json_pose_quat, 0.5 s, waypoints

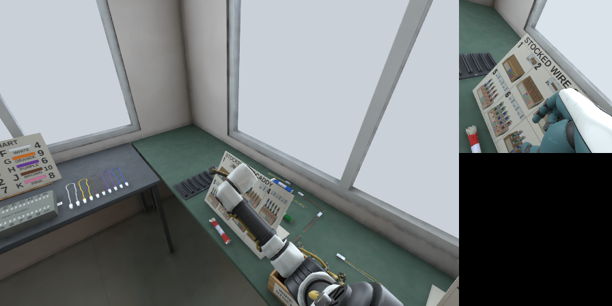R 493 -459 1011, 17 6 -98, 54 -84 4, 20, tips 15 23 124, 15 71 125, 7 44 74, -10 40 66, -22 39 59. Base. Head -40 32. Camera 63 -63 1573, 65 -55 -53, -64 -76 0
{"arm": {"position": [0.493, -0.459, 1.011], "rotation": [0.007, -0.956, -0.280, -0.090], "gripper": 0.020, "thumb": [0.015, 0.023, 0.124], "index": [0.015, 0.071, 0.125], "middle": [0.007, 0.044, 0.074], "ring": [-0.010, 0.040, 0.066], "little": [-0.022, 0.039, 0.059]}, "base": [0.000, 0.000, 0.000], "head": [-0.700, 0.551]}

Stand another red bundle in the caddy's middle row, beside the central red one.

{"arm": {"position": [0.492, -0.459, 1.011], "rotation": [0.007, -0.956, -0.280, -0.091], "middle": [0.006, 0.044, 0.074], "ring": [-0.010, 0.040, 0.065], "little": [-0.021, 0.039, 0.059]}, "base": [0.048, 0.001, 0.002], "head": [-0.698, 0.551]}
